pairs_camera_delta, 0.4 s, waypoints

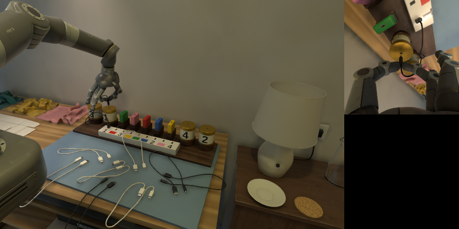R -346 -77 1138, -19 78 60, -77 26 -58, 3, tips 0 -16 158, 30 94 177, 0 11 161, -30 94 176. Base. Camera 627, 4 -89 -45

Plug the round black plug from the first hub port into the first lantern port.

position x=+2 y=+5 z=-2 grip=-3 thumb thumb_x=+0 thumb_y=+15 thumb_z=-10 index index_x=+0 index_y=+1 index_z=-1 middle middle_x=+0 middle_y=-24 middle_z=-16 ring ring_x=+0 ring_y=+1 ring_z=+0 | base forward=+0 left=+0 turn_left=+0.0
